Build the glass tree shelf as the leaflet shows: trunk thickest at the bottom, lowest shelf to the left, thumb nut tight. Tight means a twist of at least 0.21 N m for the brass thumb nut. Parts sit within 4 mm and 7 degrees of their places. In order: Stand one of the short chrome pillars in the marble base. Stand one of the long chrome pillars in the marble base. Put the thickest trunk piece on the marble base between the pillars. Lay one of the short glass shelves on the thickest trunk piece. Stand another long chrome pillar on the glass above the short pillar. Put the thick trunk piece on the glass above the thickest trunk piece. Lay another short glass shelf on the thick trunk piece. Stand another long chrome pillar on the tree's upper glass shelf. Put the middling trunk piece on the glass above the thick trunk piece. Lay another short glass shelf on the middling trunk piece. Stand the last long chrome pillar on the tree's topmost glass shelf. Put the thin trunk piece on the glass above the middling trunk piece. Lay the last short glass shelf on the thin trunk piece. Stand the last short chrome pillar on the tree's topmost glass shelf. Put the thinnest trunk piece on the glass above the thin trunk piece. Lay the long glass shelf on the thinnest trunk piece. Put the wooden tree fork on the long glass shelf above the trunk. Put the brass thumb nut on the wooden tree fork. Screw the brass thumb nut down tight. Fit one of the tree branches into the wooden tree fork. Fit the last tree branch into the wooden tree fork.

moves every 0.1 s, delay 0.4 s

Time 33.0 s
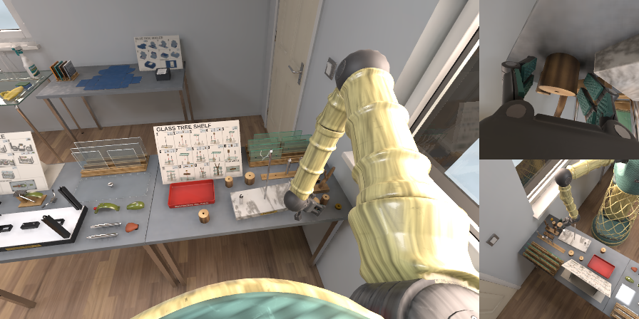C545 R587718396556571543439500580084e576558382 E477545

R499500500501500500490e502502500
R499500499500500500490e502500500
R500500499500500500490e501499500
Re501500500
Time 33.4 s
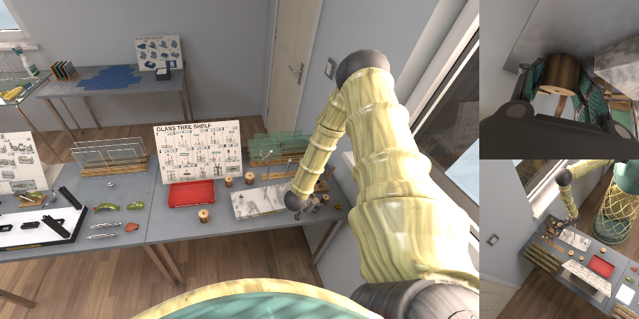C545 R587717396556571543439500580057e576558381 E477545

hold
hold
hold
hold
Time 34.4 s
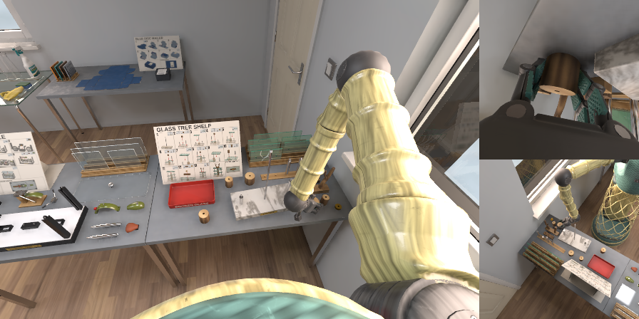C545 R587718396556571543439500579056e576559381 E477545

R482450500499485496500
R481450500499483496500
R480450500500483495500
R480450500500483496500
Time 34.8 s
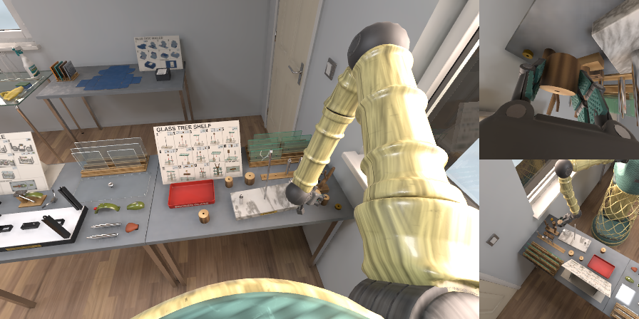C545 R583699396553570548432501573056e577543378 E477545

R480451501500483496500e492453477
R480451502500483498500
R479452503500484500500
R478452505500485502500
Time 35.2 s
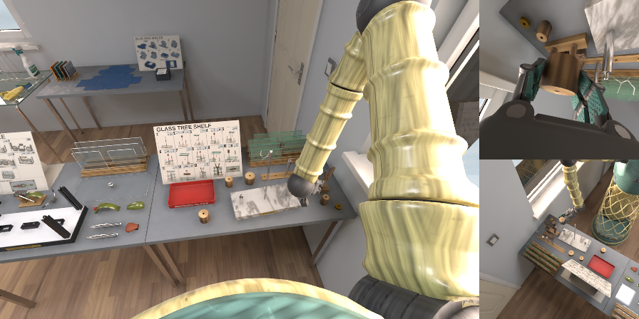C545 R575678396543568560416506554056e572523372 E477545

R477452507499486503500
R475453508499486505500
R473455508499486506500
R469458508499485505500e517467460
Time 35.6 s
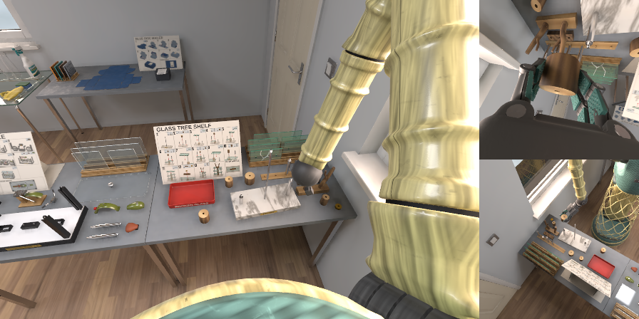C545 R566657397528567568405508531056e570502360 E477545

R465462507499485504500e511473464
R461467505499485502500e502478471
R460472503500485500500
R465477502500487500500
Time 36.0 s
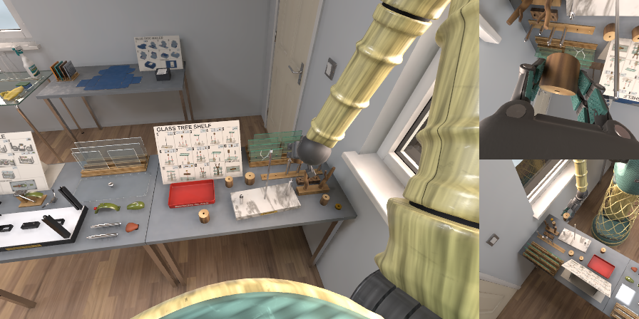C545 R555637401509569571401502511056e575482342 E477545

R470483501500489500500
R479493501500491500500
R486502501500494500500
R493506501
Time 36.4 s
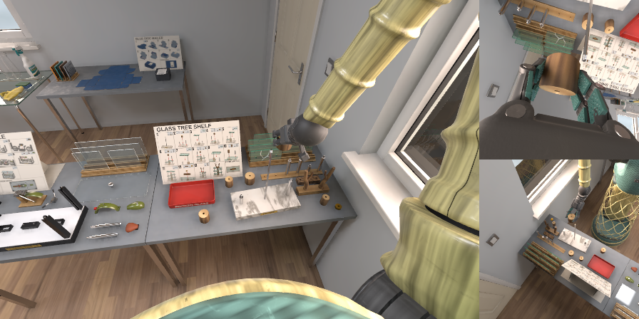C545 R540624403492570571401500489056e575472329 E477545

R498505501
hold
hold
R499500499
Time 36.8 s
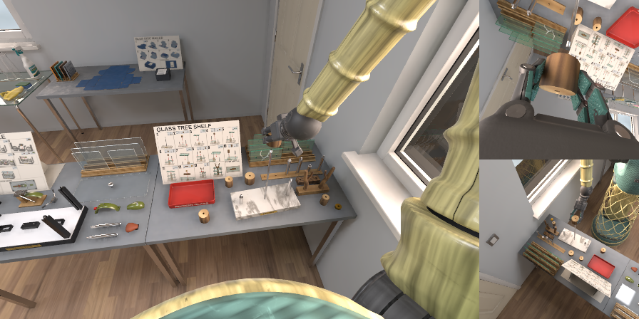C545 R531622403485571569402501478056e574470327 E477545

hold
hold
hold
R500499499
